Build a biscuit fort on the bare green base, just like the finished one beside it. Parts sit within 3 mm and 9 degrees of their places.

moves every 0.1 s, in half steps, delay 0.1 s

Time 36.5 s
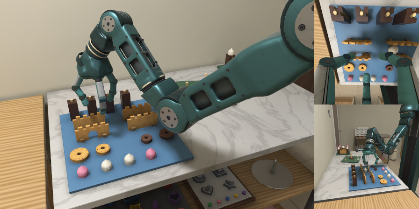C531 R455598409500600500600500492066t500459652i536521653m464521652e513581375

R456532392497474501500
R466546406497478501500
R478556429500484500500
R486554454500488500500
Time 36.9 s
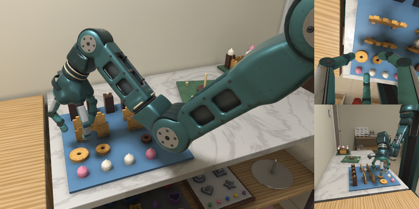C531 R448606390500600500600500508066t500459652i536521653m464521652e513585365

R492540477
R497522491
hold
R502502501
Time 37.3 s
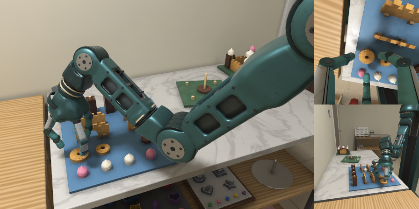C531 R447612387500600500599500511066t500459652i536521653m464521652e514587362

hold
hold
hold
R500506500i499499500
R500512500t500504500i494497499m505497500
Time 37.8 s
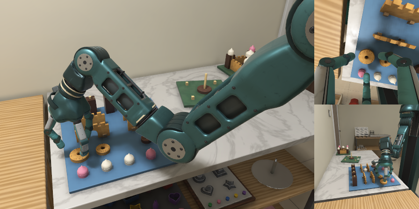C531 R447612387500600500599500510066t500459652i536521653m464521652e514588362

R500520500t500502500i498499500m501499500
R500524500t500502500i497498500m502499500
R500526500i501500500
R502526501
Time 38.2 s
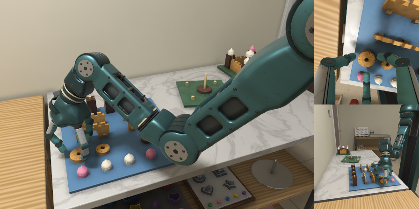C531 R447617387500600499599500510060t500461652i533519652m466519652e516589361

R500522500
R500516500
R500510500
R500508500
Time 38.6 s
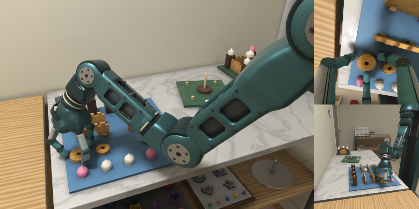C531 R447620387500600500599500510061t500461652i534519652m467519652e517590361

hold
R500502500
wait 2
Rt500505500i496498500m504498500
hold
Rt500505500m504498500
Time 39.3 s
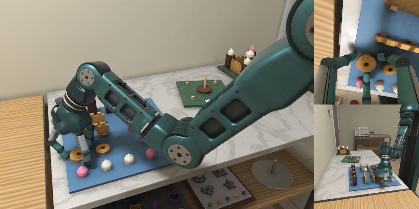C531 R447621387500600500599500510059t500463652i533519652m467519652e517590361

Rt500505500i496498500m504498500
Rt500504500m504498500
Rt500505500i496498500m504498500
Rt500499500i496498500m499500500
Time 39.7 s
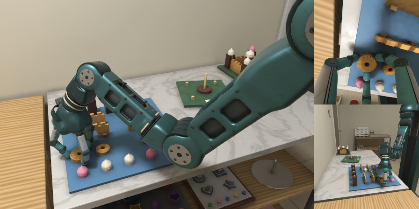C531 R447621387500600500599500510048t500469653i529517652m472516652e517590361

Rt500503499i497498499m504498499
Rt500506498i493496498m508495498
Rt500510497i490494496m512493496
R500498500
R500492500
R500476500
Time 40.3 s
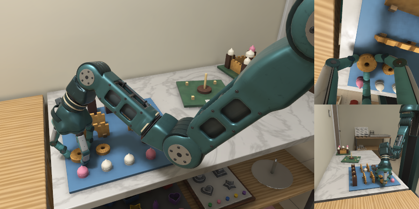C531 R447620387500600500599500510045t500470652i527516652m473516652e517590361

R500456500
R500434507
R505418518500504500500
R511418537500508500500
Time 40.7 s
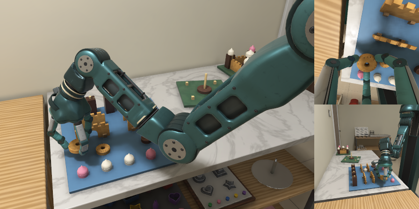C531 R447608389500600500600500510045t500470652i527516652m473516652e513586364

R519430560500514500500
R528450585500520500500
R540474603500526500500
R552490614500528500500
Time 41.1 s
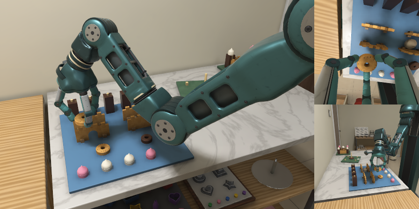C531 R451598401499600500600501499045t500470652i527516652m473516652e511582370

R559496619500528500500
R566500616501528498500
R571502612501528498500
R579500608500530500500
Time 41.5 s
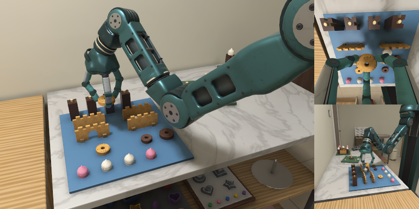C531 R466597428500600499597500477045t500470652i527516652m473516652e518578384

R585498605500530500500
R592500603502528501500
R597500599503528499500
R604500592501528498500
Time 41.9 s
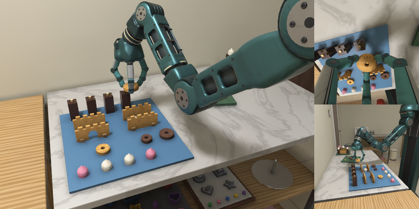C531 R484597449499600499590500457045t500470652i527516652m473516652e528576394

R608498587501530498500
R614498581502530501500
R619500575500528500500
R625500569500528500500
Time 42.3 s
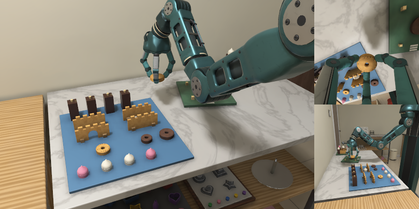C531 R504597464499600499581500441045t500470652i527516652m473516652e536574400

R628500564501528498500
R631502557501528498500
R628500550501528498500
R613498537500524500500
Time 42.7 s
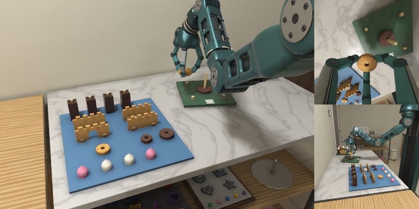C531 R534597478499600499566500425045t500470652i527516652m473516652e552570407

R591500527500518500500
R562500516501512498500
R533500508501508498500
R513502502
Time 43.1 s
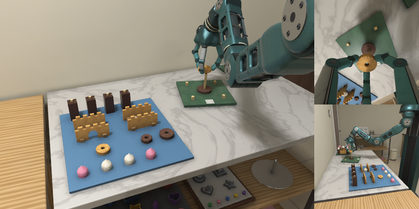C531 R548597482499600500558500418045t500470652i527516652m473516652e559568408

hold
hold
hold
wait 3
R500504500
